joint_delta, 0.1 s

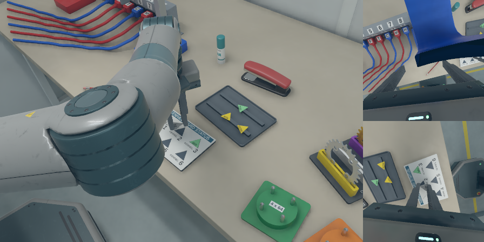R joints 108 44 -117 103 -81 73 -15, 606 -268 51, 1 0 -100, -94 34 -1, 24. L joints 109 19 -90 77 -74 100 -121, 662 79 260, 0 0 -100, 0 -100 0, 128. Torso joints 599. Camera 353 -760 670, 32 59 -74, 81 -58 -11

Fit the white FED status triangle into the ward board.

R498527504557483503326498
